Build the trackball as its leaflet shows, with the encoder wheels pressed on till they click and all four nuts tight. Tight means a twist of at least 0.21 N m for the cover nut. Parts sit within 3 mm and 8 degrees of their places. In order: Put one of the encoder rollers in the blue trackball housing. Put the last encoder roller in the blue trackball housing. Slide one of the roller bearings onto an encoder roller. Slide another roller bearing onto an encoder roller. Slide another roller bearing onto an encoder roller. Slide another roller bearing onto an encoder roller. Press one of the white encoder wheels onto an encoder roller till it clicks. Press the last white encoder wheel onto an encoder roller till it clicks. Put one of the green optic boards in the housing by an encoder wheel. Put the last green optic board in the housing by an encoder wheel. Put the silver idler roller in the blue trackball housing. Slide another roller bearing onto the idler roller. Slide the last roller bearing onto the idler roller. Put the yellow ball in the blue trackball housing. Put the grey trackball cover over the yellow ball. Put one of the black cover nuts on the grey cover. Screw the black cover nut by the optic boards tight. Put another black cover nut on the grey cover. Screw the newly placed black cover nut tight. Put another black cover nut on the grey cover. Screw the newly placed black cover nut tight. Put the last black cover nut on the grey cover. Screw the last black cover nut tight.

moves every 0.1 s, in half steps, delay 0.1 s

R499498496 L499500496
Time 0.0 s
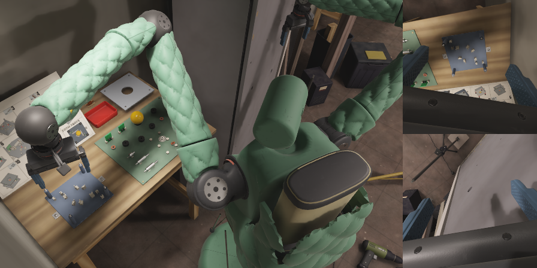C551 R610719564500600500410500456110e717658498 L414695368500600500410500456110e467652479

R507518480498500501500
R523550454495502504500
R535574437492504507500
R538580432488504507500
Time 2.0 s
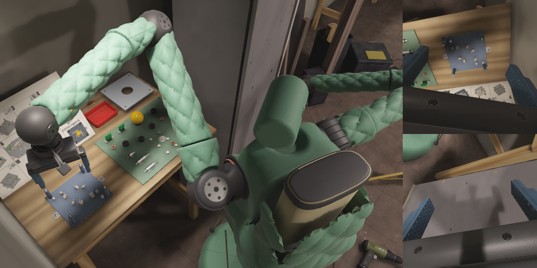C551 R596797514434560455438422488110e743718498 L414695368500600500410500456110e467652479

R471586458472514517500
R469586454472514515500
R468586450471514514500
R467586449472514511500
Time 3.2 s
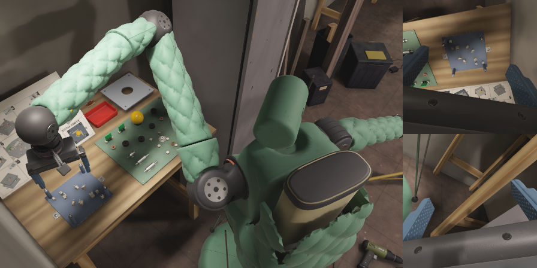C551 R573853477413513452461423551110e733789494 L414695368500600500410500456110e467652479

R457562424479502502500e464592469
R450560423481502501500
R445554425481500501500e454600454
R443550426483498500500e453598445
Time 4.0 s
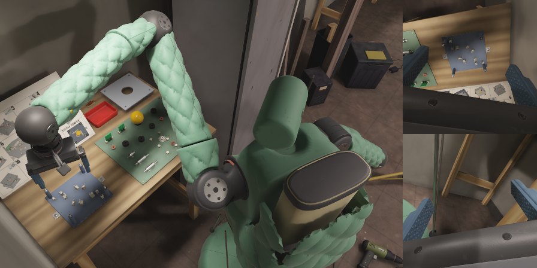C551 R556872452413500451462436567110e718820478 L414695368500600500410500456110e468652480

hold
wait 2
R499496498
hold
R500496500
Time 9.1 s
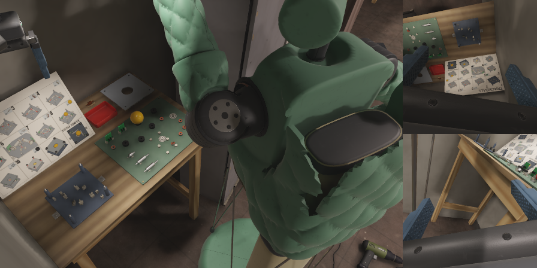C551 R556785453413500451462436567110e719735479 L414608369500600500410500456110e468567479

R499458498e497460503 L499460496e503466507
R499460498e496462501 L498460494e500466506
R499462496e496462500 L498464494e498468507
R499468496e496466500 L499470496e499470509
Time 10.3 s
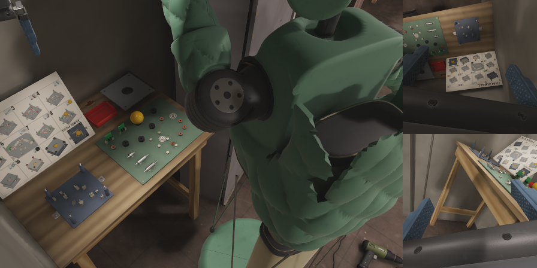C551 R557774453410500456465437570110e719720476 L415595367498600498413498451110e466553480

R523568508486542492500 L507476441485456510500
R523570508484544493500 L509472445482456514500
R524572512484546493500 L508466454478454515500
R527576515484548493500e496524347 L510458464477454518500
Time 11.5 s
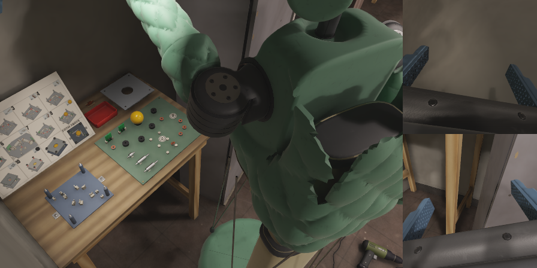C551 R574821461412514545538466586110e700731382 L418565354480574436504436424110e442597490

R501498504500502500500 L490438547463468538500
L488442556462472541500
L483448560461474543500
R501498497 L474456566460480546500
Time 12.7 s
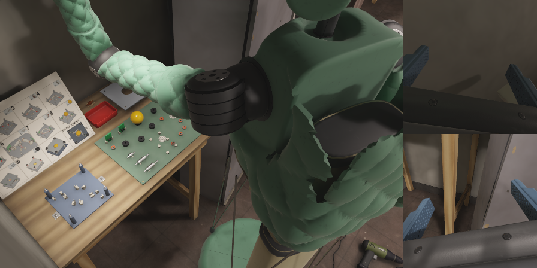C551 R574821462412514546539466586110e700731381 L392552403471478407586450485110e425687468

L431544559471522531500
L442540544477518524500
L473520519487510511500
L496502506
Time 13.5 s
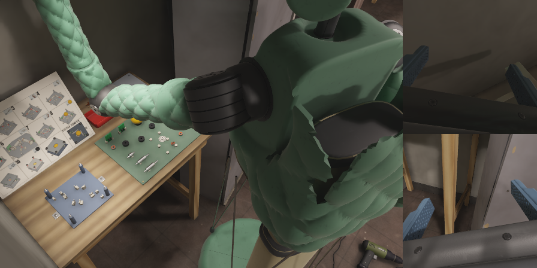C551 R574821462412514546539466585110e700731381 L380560413466457416591463482110e425705453

L504494494
hold
L507494497
hold
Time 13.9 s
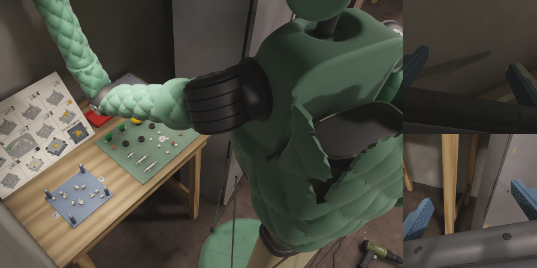C551 R574821462412514546539466585110e700731381 L380560412466457416591463482110e425705453

hold
hold
B499497502
B496490506
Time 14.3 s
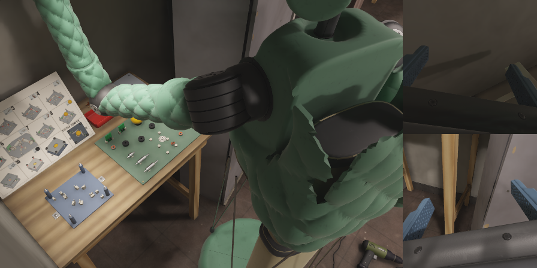C551 R574821462412514546539466586110e700731381 L380560412466458416591463482110e425705453

B491480512
B487470517
B483460523
B480453527
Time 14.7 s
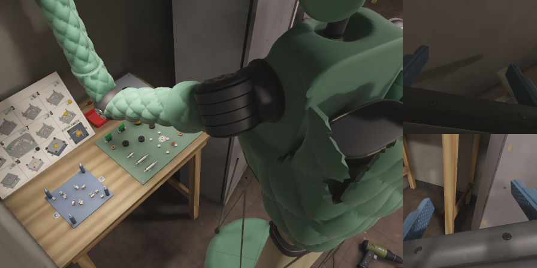C551 R582821462411515542536466587110e709731386 L389560405469458415592462486110e431705449

B478447531
B476440534
B475438536
B475438536
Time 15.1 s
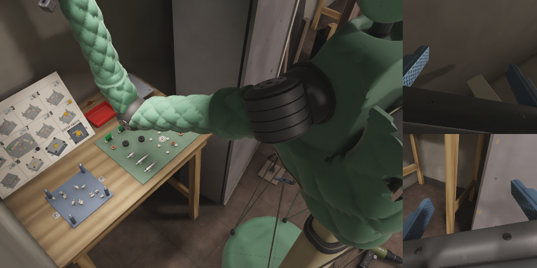C551 R604821465406514532526466590110e740731404 L420559387479457412593463495110e457705435

B475437536
B476440534
B477445532
B479452528
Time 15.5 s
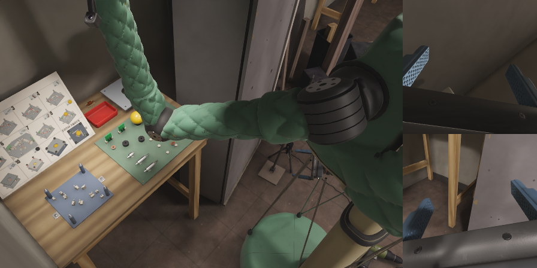C551 R624821471404514523517466593110e765731423 L448559374488457410593463505110e481705425

B483459524
B487467519
B490477513
B494488507
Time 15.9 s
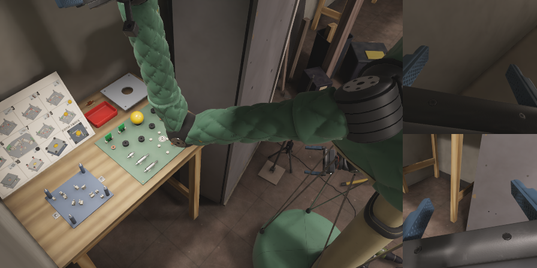C551 R635821474402514517511466593110e779731436 L466559368493457410592463510110e495705420

hold
L497500490
hold
hold
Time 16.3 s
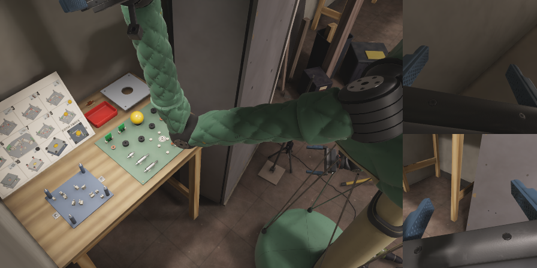C551 R635821474402514516511466593110e780731436 L465560367493457410592462511110e496705420

hold
hold
hold
hold
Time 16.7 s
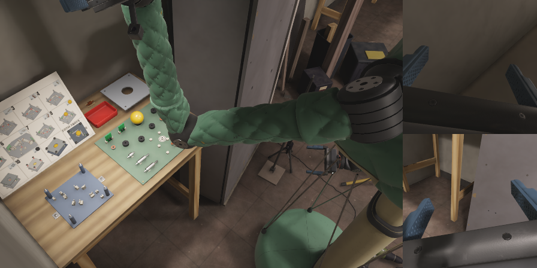C551 R635821474402514517511466593110e780731436 L466559367493457410592463511110e496705420

hold
hold
L491540511497506490460
L477582521495510480460
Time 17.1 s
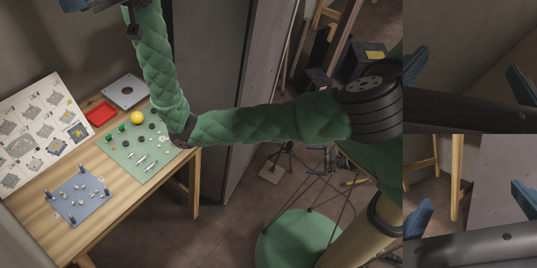C551 R635821474402514517511466593110e780731436 L465563367491457410591460509110e498708420

L470602528493512476460
L469600526493512476460
L468606528492512474460
L470604528494512474460
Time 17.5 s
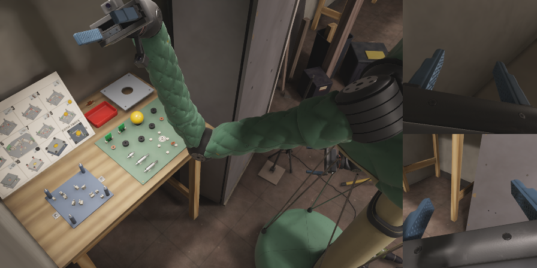C551 R635821474402514517511466593110e780731436 L457586373475455414583445505062e515728420

L472600528494512474463
L470604528492514472500
L472602528492514472500e581562487
L470604530492514472500
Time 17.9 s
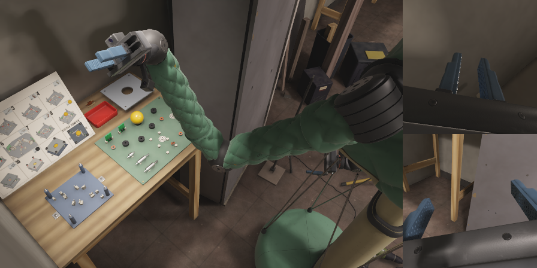C551 R635821474402514517511466593110e780731436 L450608380458457420571429501025e532742418

L470604530492514472500
L470606530492516470500
L472606530492516468500
L474604530490514469500
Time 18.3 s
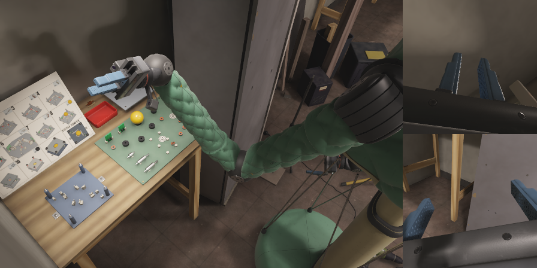C551 R635821474402514517511466593110e780731436 L443631386441463428554416499025e549752416

L474608532490516469500e571534482
L476606532492516466500e565530480
L476610533490518465500
L476610533490518465500
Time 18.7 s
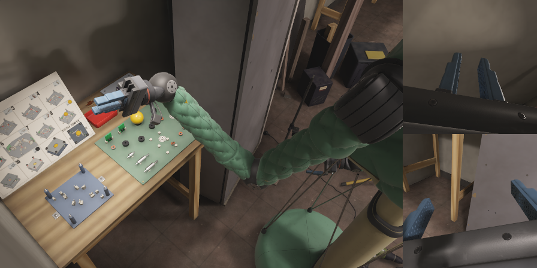C551 R635821474402514517511466593110e780731436 L438655394425475439531405501025e564759412

L478606533490518465500
L480610535490518463500
L482610535490520461500
L484612537488520459500e530514464
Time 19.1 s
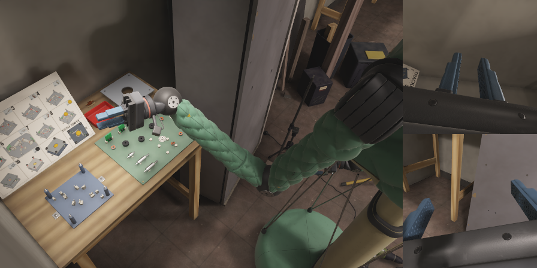C551 R635821474402514517511466593110e780731436 L433679401413493451505400506025e575763407

L486610537487522457500
L490612537487522455500
L494612540487524451500
L499612542485526449500
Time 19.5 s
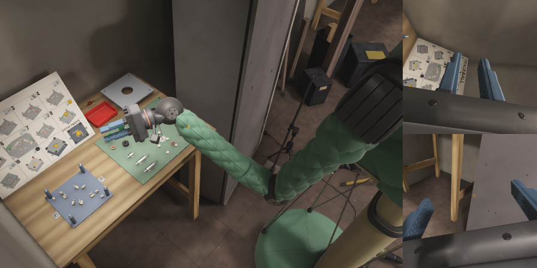C551 R635821474402514517511466593110e780731436 L431704410408519465474405518025e579765399

L503610544485528445500
L509608544485528443500
L516594541485528443500
L522588541485528443500
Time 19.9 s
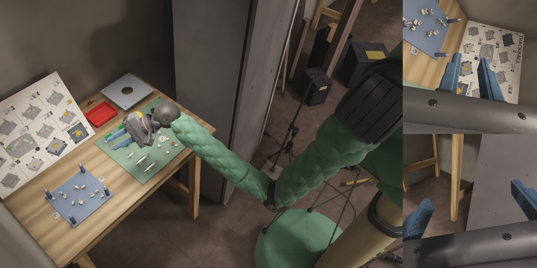C551 R635821474402514517511466593110e780731436 L432727419417552479444426537025e577765393

L528578538485528443500
L530562534485526447500e469492510
L523538523490518465500
hold
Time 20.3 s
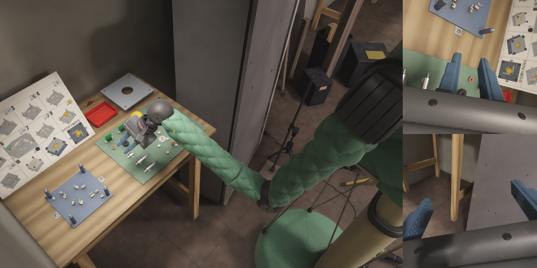C551 R635821474402514517511466593110e780731436 L437740426436575485431452554025e572764394

hold
hold
hold
hold
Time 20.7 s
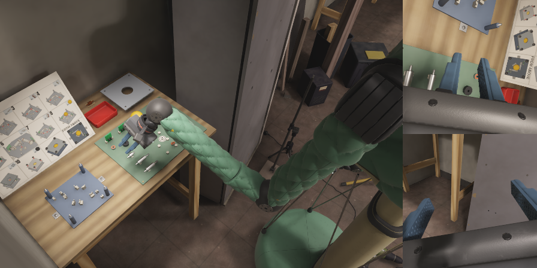C551 R635821474402514517511466593110e780731436 L438741427437576485431454555025e571764394

L500500498
hold
L500498498
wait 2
L502496500
Le484498469
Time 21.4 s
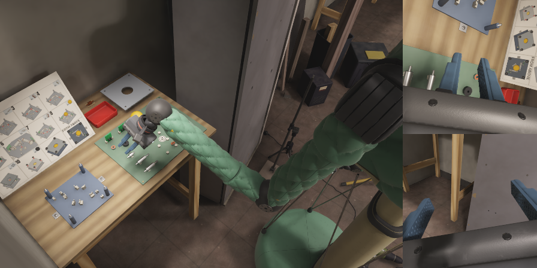C551 R635821474402514517511466593110e780731436 L437741427437576485430454555025e571764394

Le468498436
Le461494420
Le461490424
Le459486424
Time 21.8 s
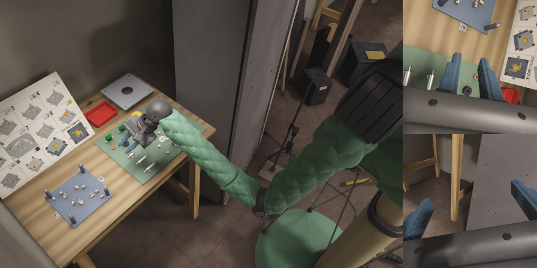C551 R635821474402514517511466593110e780731436 L437741427437576485430454555025e566764383

Le460484426
Le458480426
Le456476429
Le456474431
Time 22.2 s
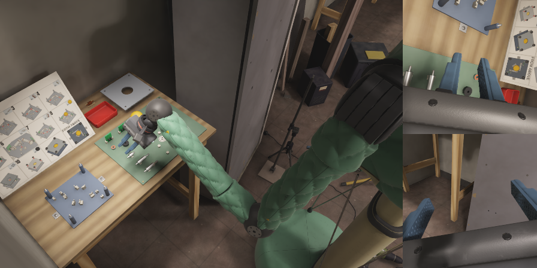C551 R635821474402514517511466593110e780731436 L437741427437576485430454555025e555759363

Le456472435
Le456468437
Le454464439
Le454462441
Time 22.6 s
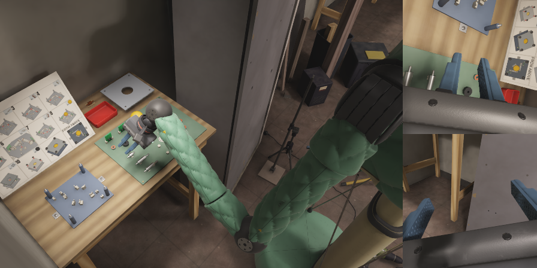C551 R635821474402514517511466593110e780731436 L437741427437576485430454555025e546752349

Le452458441
Le452456443
Le455454447
Le455452451
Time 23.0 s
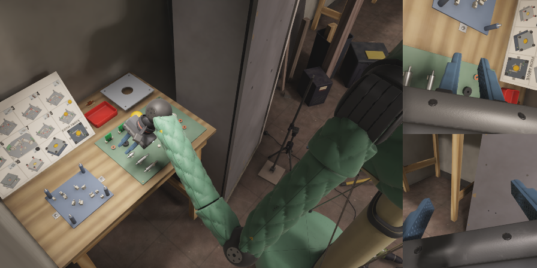C551 R635821474402514517511466593110e780731436 L437741427437576485431453555025e536743337

Le453448453
Le455448457
Le456446461
Le456444463
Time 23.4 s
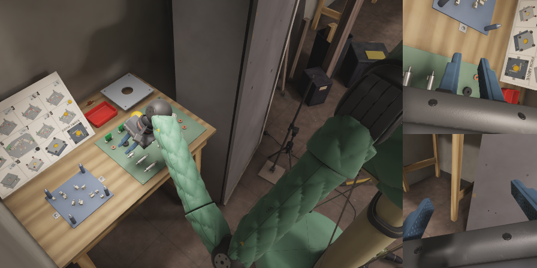C551 R635821474402514517511466593110e780731436 L437741427437576485431453555025e529735329

Le466458474
hold
hold
L523520521491504477500
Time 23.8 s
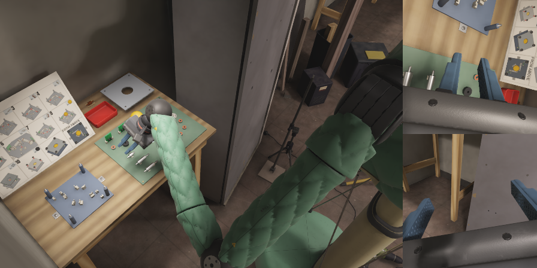C551 R635821474402514517511466593110e780731437 L437741427437576485430454555025e522726324

L543544542483506455500
L549554553481510445500
L547556549483510449500
L538558538488508459500
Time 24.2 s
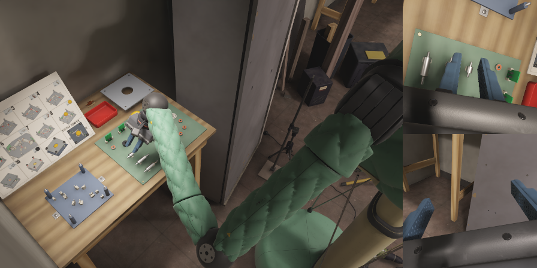C551 R635821474402514517511466593110e780731437 L444749433458588479424478561025e519729335

L527556524492506470500
L517534509
L508508504500500496500
L504498500500500500500
